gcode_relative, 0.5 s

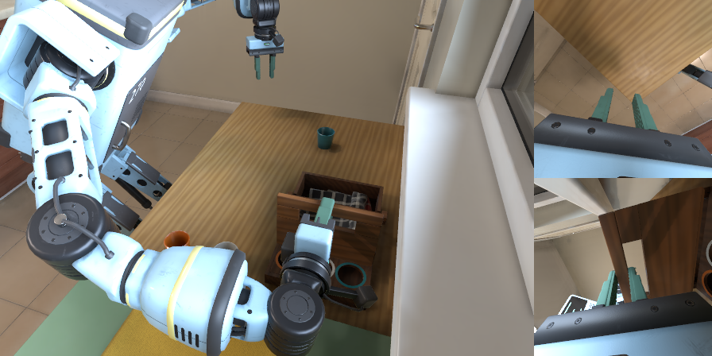R 559 -409 186, 25 97 -1, 1 -1 -100, 20. L 396 291 132, 0 -1 -100, -94 -35 1, 35. Base. Camera 497 -852 605, -7 78 -62, 100 8 0

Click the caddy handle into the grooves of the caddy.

T1 G91 G1 X12.0 Y47.4 Z-16.9 A0.4 B0.5 C0.5 S0.0
